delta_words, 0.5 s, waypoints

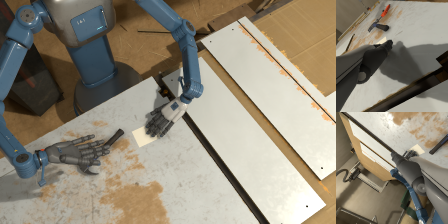R -369 1313 562, 79 -42 45, 39 91 15, 40, tips 79 147 105, 37 200 143, 6 218 145, -25 206 138, -56 171 126. L -68 1795 878, -4 100 -4, 85 6 53, 43, tips 78 -147 105, 38 -205 137, 5 -219 143, -25 -205 138, -56 -171 126. Camera 1768, -4 89 46, 100 5 0

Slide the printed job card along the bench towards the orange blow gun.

R right 0 open 1t499500501i500504494r500499500l499503495 L left 46 down 3 away 83 tipaway 2 cw 11 tipright 1 close 4t500500500i500497496m503508509r500500500l499497495
